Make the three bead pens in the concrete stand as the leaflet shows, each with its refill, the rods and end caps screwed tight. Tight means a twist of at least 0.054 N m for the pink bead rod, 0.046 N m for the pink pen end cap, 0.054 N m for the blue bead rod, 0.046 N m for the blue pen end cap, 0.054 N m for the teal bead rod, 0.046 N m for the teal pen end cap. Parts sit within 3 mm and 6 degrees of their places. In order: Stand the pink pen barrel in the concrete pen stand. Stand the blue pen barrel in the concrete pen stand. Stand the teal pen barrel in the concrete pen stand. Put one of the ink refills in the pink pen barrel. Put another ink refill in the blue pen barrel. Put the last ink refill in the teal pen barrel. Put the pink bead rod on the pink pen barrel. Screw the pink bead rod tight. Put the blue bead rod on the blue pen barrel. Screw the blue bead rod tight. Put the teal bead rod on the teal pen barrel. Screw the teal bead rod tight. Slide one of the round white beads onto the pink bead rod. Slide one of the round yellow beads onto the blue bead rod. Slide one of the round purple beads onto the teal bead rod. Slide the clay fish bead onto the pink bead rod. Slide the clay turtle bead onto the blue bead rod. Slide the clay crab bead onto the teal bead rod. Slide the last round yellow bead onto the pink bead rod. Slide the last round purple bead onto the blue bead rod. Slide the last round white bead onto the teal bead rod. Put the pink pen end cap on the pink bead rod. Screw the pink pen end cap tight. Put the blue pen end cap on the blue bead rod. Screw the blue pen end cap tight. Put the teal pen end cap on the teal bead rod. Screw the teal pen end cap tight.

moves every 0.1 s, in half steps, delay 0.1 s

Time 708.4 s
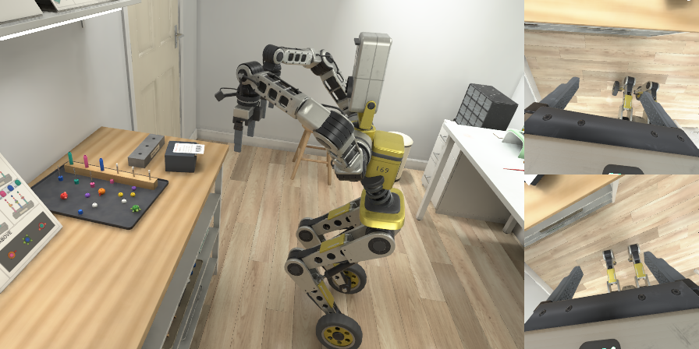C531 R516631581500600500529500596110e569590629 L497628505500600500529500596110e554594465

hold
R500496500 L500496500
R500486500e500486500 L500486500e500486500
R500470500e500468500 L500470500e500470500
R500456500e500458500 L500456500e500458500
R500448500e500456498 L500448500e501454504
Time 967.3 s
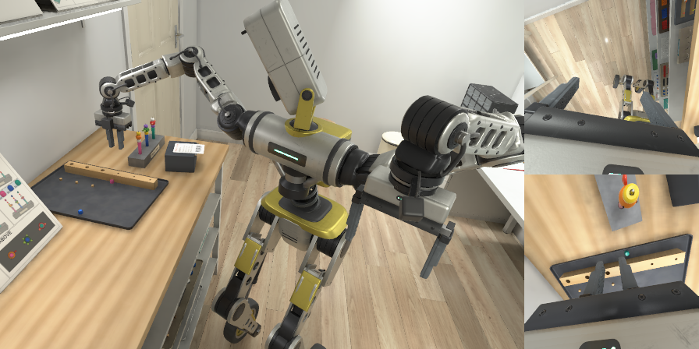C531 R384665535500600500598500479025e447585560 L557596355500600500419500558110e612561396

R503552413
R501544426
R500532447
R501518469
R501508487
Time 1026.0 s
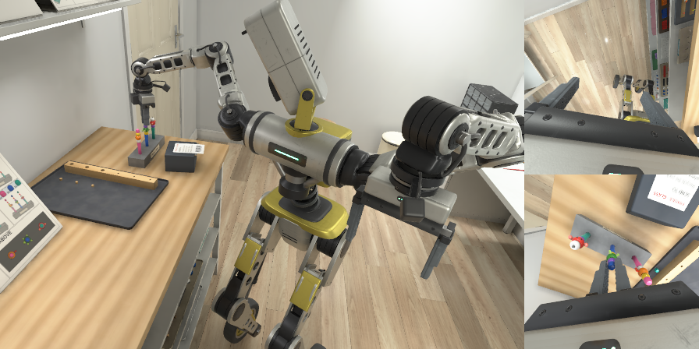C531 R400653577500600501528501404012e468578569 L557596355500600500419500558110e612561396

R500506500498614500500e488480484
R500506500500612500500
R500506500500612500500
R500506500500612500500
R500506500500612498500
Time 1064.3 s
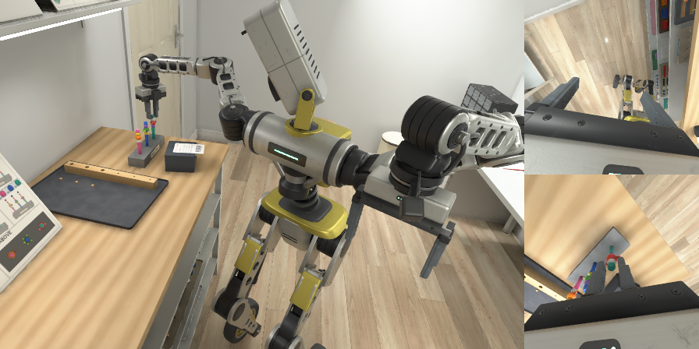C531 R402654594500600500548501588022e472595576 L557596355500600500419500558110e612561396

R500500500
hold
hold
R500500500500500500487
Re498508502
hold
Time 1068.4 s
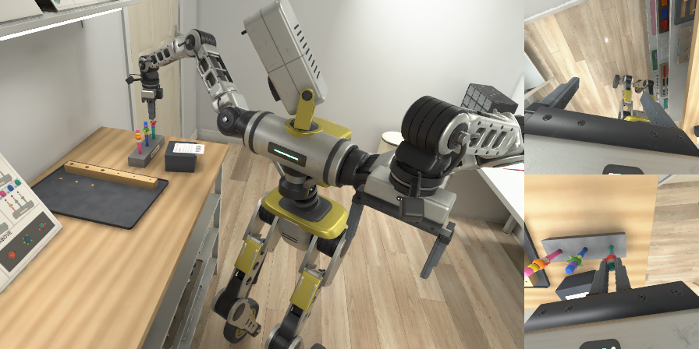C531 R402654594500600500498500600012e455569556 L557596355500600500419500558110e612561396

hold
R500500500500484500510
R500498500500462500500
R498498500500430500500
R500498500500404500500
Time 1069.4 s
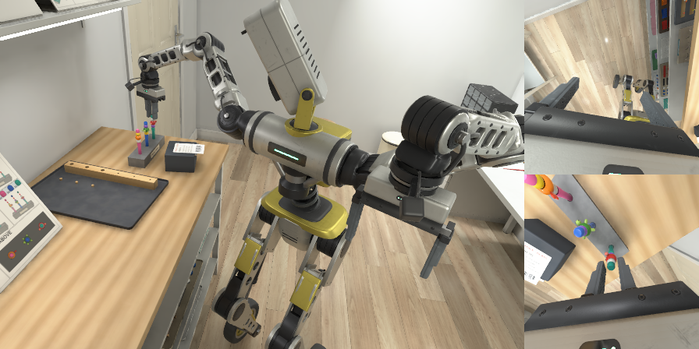C531 R402654594500600500406500535022e462574564 L557596355500600500419500558110e613561396

R500500500500388500500
R500502500500388500500
R500500500500388500500
R500500500500388500500e517526519
R500500500500388500500
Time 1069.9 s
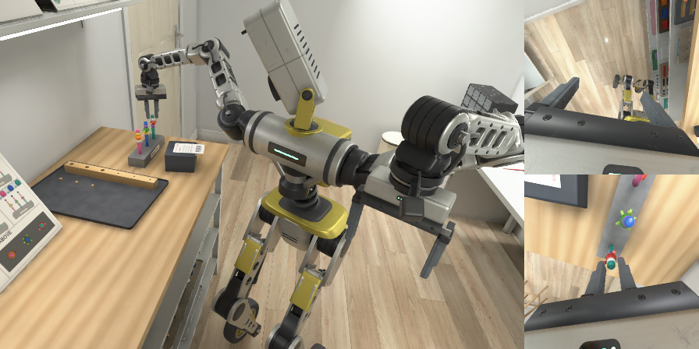C531 R402654594500600500429500430022e467579569 L557596355500600500419500558110e612561396

R500500500500388500500
R500500500500388500500
R500500500500388500500
R500500500500396500500
R500500500500434500500
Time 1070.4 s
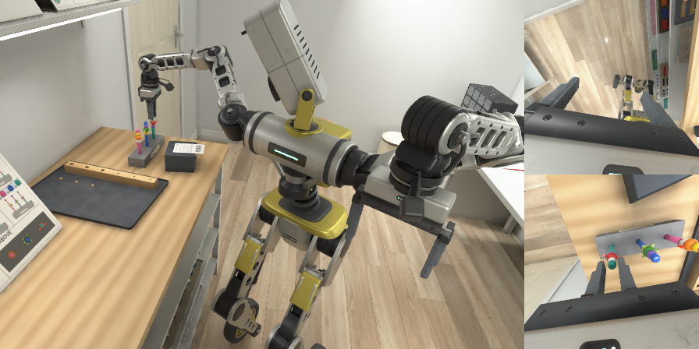C531 R402654594500600500513500401022e469585572 L557596355500600500419500558110e612562396

hold
R500500500500496500500
hold
hold
R500500500500500500486
hold
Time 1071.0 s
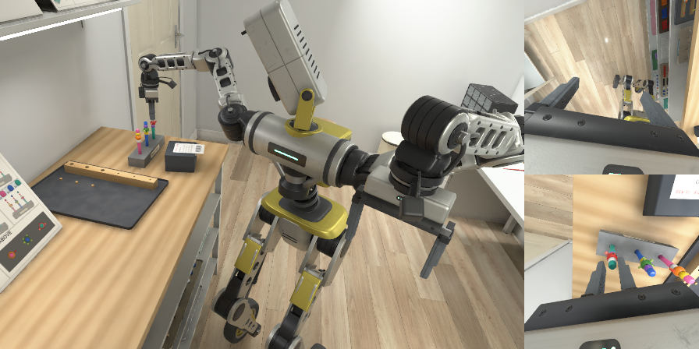C531 R402654594500600500532500405022e469585572 L557596355500600500419500558110e612562396

hold
hold
R500502500500504500500
R500506500500518500500
R500508500500536500500
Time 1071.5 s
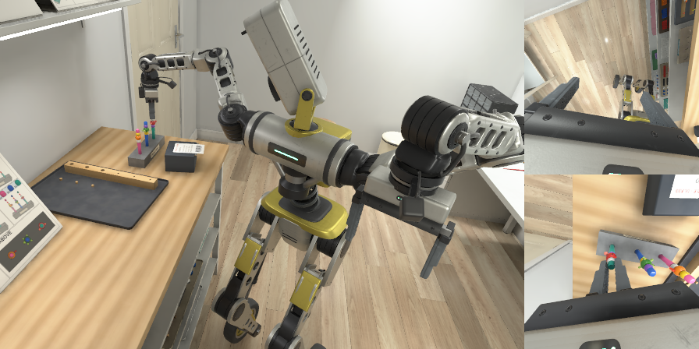C531 R402654594500600500527500404012e469585572 L557596355500600500419500558110e612562396

R500508500500564500500e495494497
R500508500500590500500e493492495
R500508500500602498500
R500508498500604500500
R498508498500606500500
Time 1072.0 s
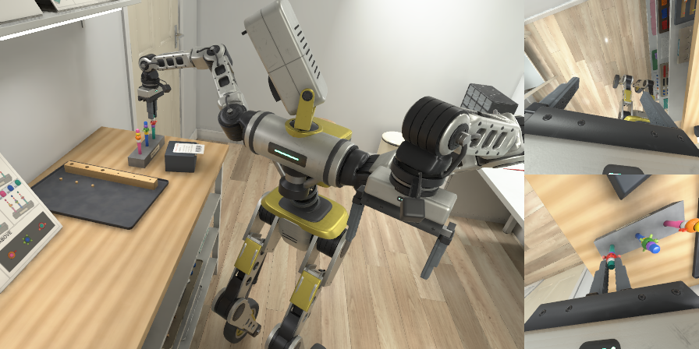C531 R402654594500600501444500417012e468581570 L557596355500600500419500558110e612562396

R500508500500606500500
R498508500498606500500
R498508498498606500500e487486489
R498508498500606500500e487486487
R499508496502600500500
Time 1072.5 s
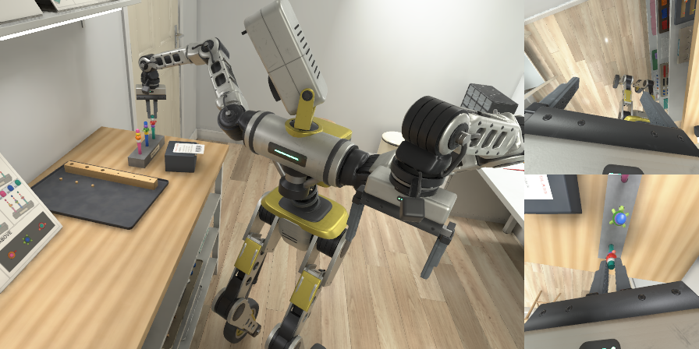C531 R402654594500600500401500489012e464576566 L557596355500600500419500558110e612561396

R499508486508576500500
R497508476516556500500
R497508478513570501500
R497508488504596507500
R498508492498610511500
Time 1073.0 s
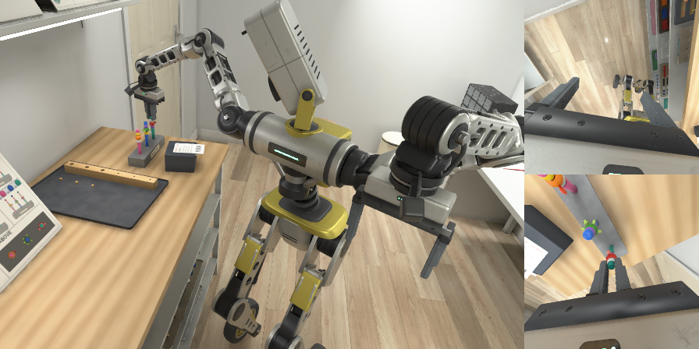C531 R402654592501600509419495558012e460568558 L557596355500600500419500558110e612562396

R499508494498614511500e476488477
R499506494498614509500e476490475
R499506496498608509500
R500504508489570505500
R500502518482528502500
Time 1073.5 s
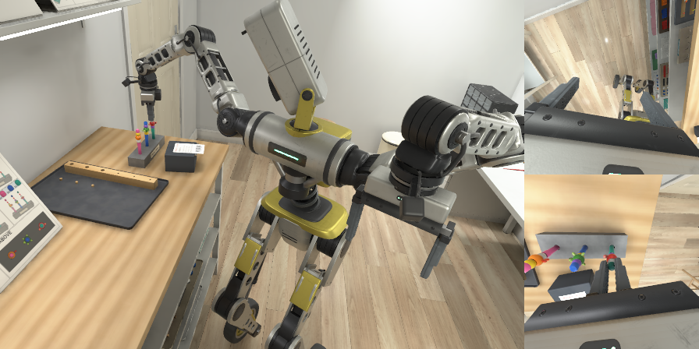C531 R402654592501600507496493600012e454566553 L557596354500600500419500558110e613561396

R502502516486506501500
R501502506494500501500
R500502500
hold
hold
hold
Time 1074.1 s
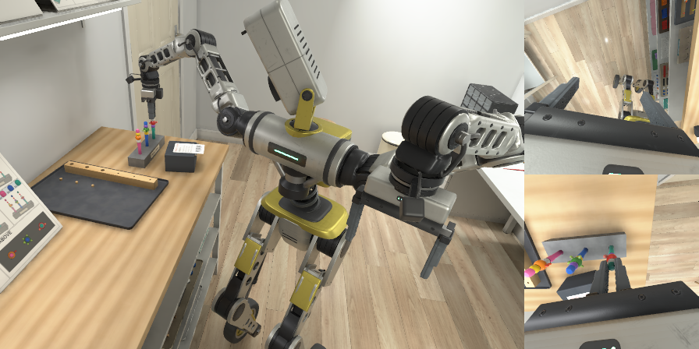C531 R402654594500600500498500600012e455569556 L557596355500600500419500558110e612561396

hold
R500502498500484500500
R500502498500464500500
R500502498500436500500
R500502498500414500500e522512524
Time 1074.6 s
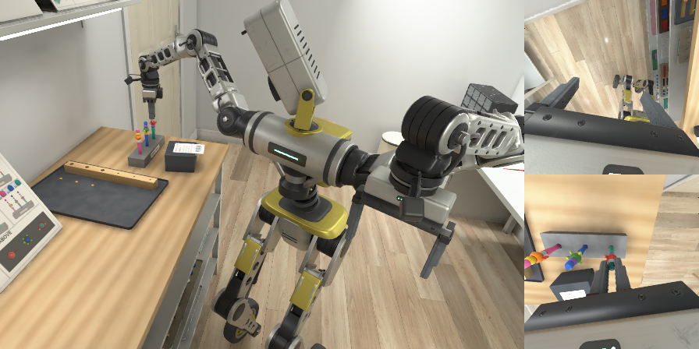C531 R402654594500600500473500596012e456569557 L557596355500600500419500558110e612561396

R500502500500402500500
R500502500500406500500
R494502501500440500500
R492502500500476500500
R498502500
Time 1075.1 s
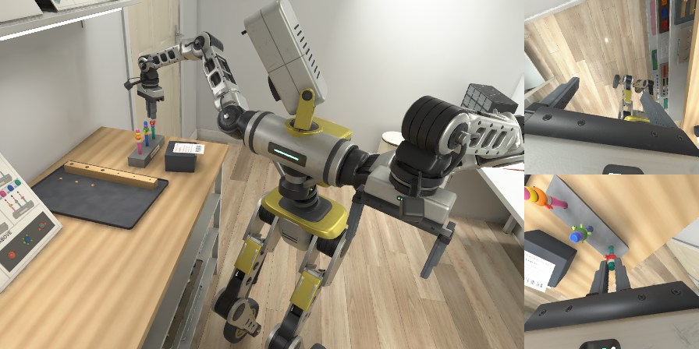C531 R401654594500600500422500562012e460572562 L557596355500600500419500558110e612561396

R504502501
hold
R502502500
hold
hold
R500502500500500500540
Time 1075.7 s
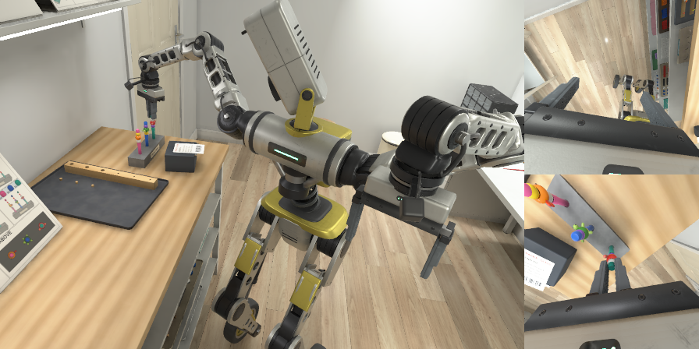C531 R402654594500600500421500562012e460572562 L557596355500600500419500558110e612561396

R500502500500500500540
R500502500500500500540
R500500500500502500519
hold
hold
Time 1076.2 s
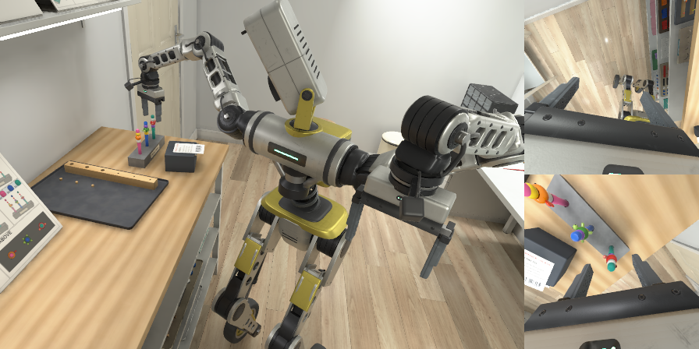C531 R402654594500600500422500562070e460572562 L557596355500600500419500558110e612561396

R500498500
R500484500
R500468500500498500500
R502450500500496500500
R501440496500494500500
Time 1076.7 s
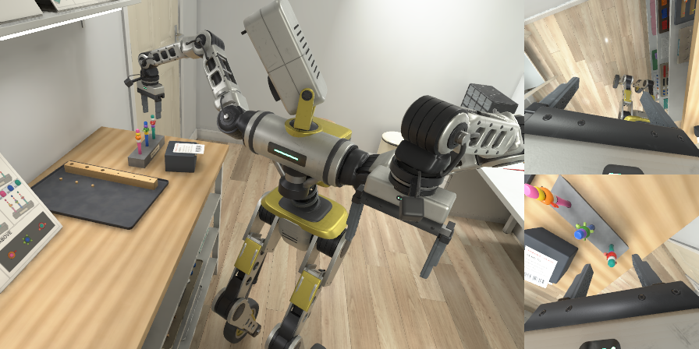C531 R402648594500600500421500561070e462570561 L557596355500600500419500558110e612561396

R499440488500486500500
R499446480500476500500
R499454478500472500500
R499462480500474500500e516488496
R500474484500482500500e512494499
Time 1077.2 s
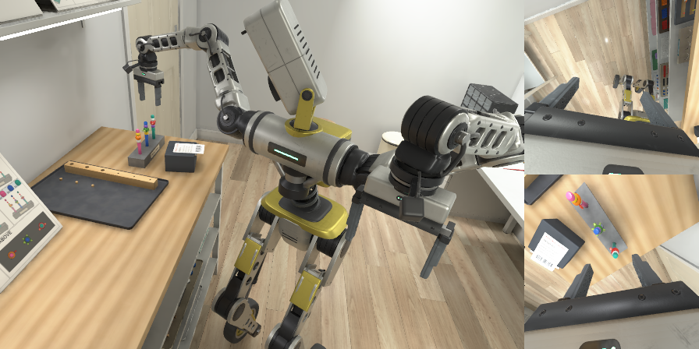C531 R402634589500600500411500545070e465564558 L557596355500600500419500558110e612561396

R502482489500488500500
hold
R500498498
hold
hold
hold
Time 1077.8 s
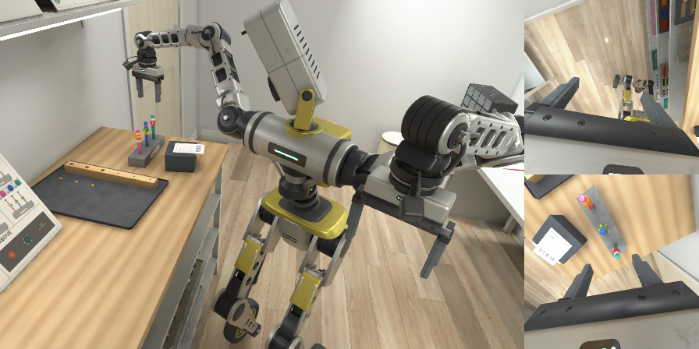C531 R402632588500600500408500540070e466564558 L557596355500600500419500558110e612562396

R497506486500500500460
R495516470
R493526452
R492532436
R491538426
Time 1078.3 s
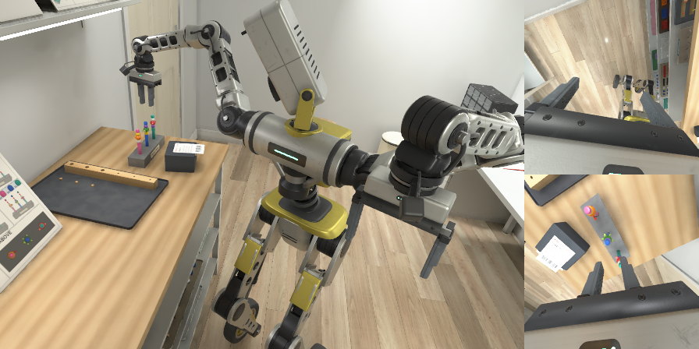C531 R400637578500600500408500540030e466561555 L557596355500600500419500558110e612562396

R488542421
R489540425
R491536432
R495526450
R496520466
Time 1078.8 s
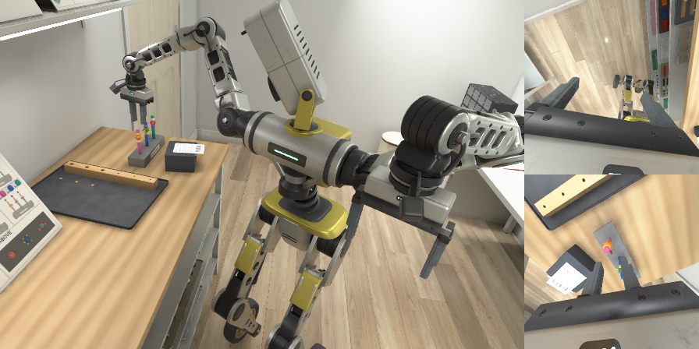C531 R398647559500600500408500540030e462559550 L557596355500600500419500558110e612562396

R498520482
R499524494
R500526500
R500524502
hold
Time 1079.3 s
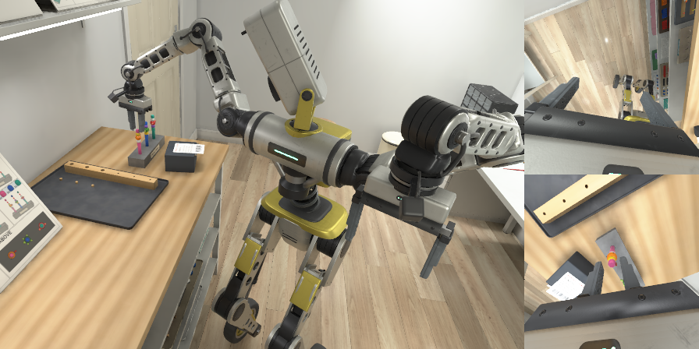C531 R398653558500600500408500540030e459560550 L557596355500600500419500558110e612562396

R500504500
Re501504506
hold
hold
R500500500500500500479
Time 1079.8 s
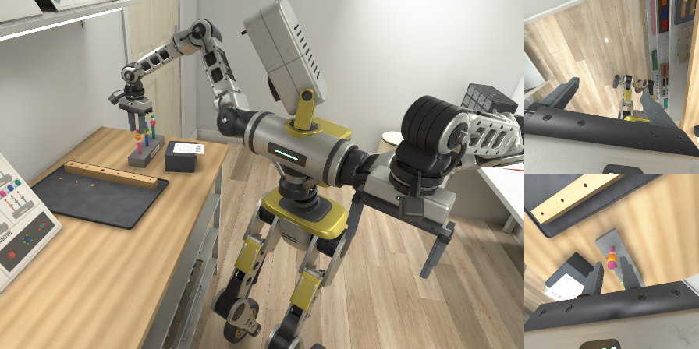C531 R398653558500600500408500540030e459561551 L557596355500600500419500558110e612562396

hold
hold
hold
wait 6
R501502504
R500502508
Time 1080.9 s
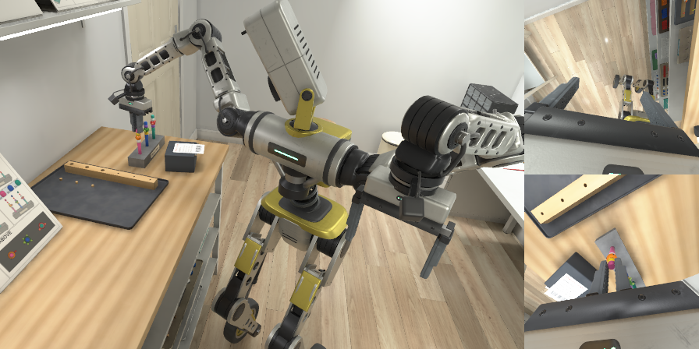C531 R398653558500600500408500540012e459561551 L557596355500600500419500558110e612562396

R501502512
R503502512
R501502504
R499502494
hold
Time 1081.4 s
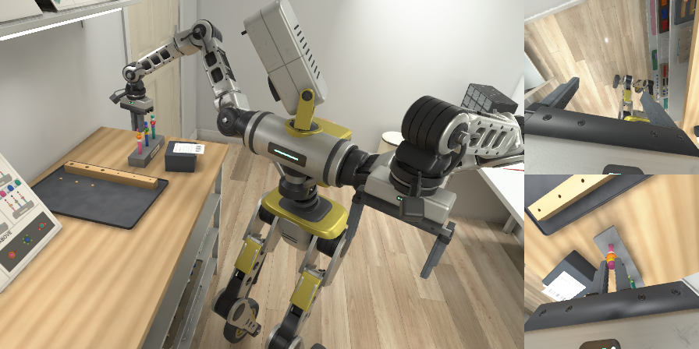C531 R398653559500600500408500540012e460561552 L557596355500600500419500558110e612562396

hold
hold
hold
R500500498500500500540
R500500498500500500540
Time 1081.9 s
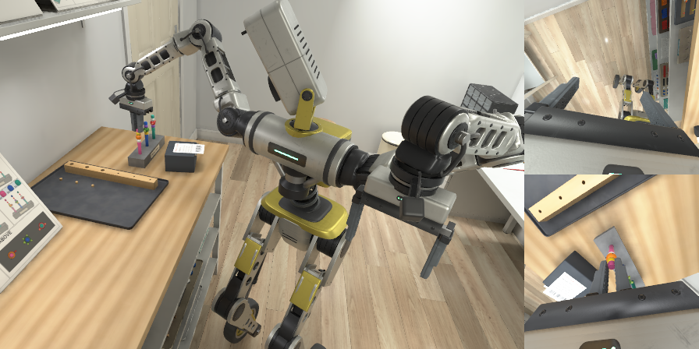C531 R398653559500600500408500540027e459561551 L557596355500600500419500558110e612562396

R500500500500500500540
R500500500500500500517
hold
R500500500
R500498500
R500486500
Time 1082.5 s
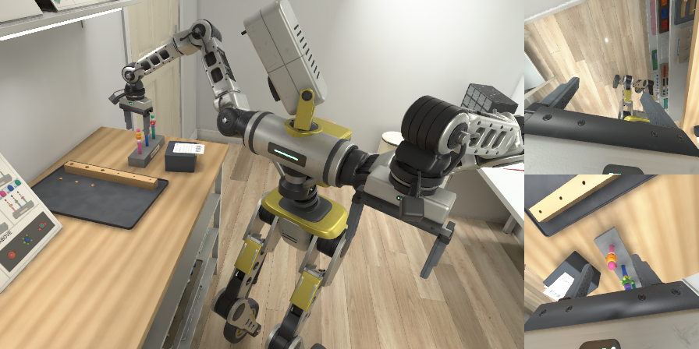C531 R398653559500600500408500540069e459561551 L557596355500600500419500558110e612562396

R500468502
R504450507500502500500
R507440515500506500500
R516442535500516500500
R525448556500524500500e537500520
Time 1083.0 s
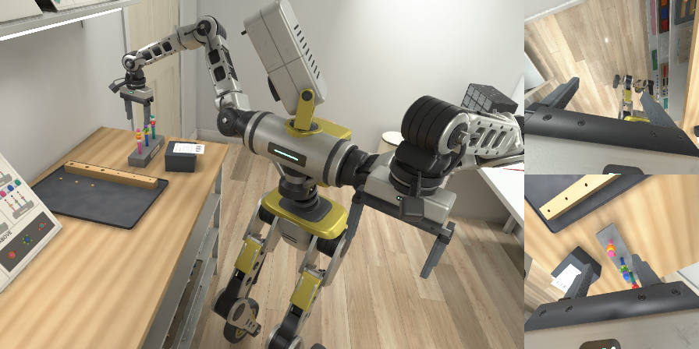C531 R400641563500600500411499545069e465557550 L557596355500600500419500558110e612562396

R529456563500526500500e549528554
R526466560500524500500e553548570
R521476547500520500500e538546557
R513484530500514498500e522532534
R507492515e507516515
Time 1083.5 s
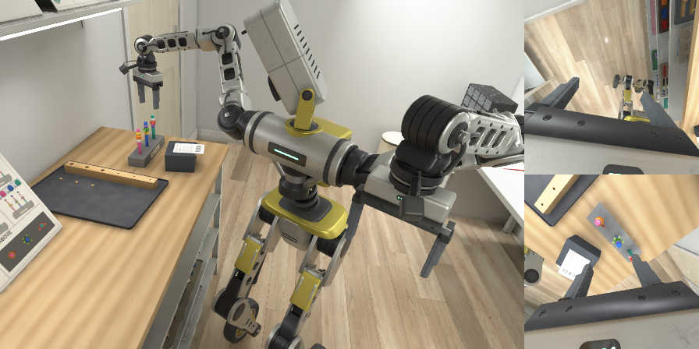C531 R406632576500600500422500562069e476566563 L557596355500600500419500558110e612561396

Re503506503
hold
hold
hold
hold
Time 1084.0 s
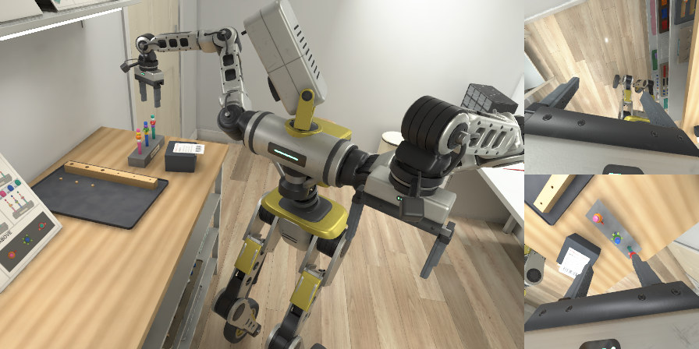C531 R406632577500600500422500562069e476567564 L557596355500600500419500558110e612562396

hold
hold
hold
hold
hold
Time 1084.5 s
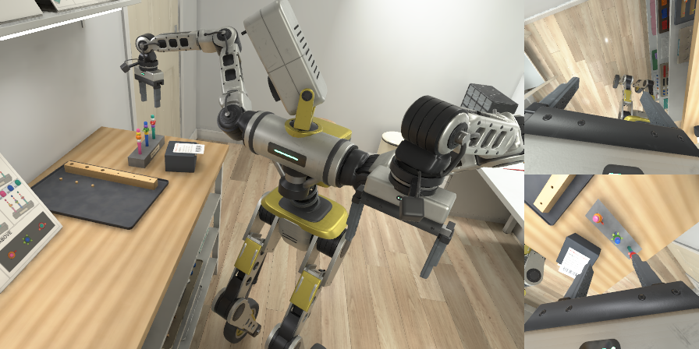C531 R406632577500600500421500562069e476567564 L557596355500600500419500558110e612562396

done
